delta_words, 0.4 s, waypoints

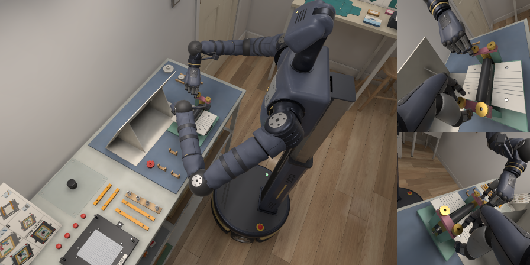R 21 1043 979, 0 100 1, -7 1 -100, 18, tips 15 24 124, 15 71 125, 6 43 74, -10 40 66, -22 39 60. L -37 1044 812, -1 100 0, 19 0 -98, 18, tips 15 -24 124, 15 -72 126, 7 -43 74, -10 -40 66, -21 -39 59. Base. Camera 1194, 3 82 57, 100 -4 0

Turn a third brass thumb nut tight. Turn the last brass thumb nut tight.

R right 32 near 8 cw 1 close 1t500500500i500498501m500500500r500500500l500500500 L left 32 tipaway 0 close 2t500500500i501504499m500500500r500500500l500500500 B500500499
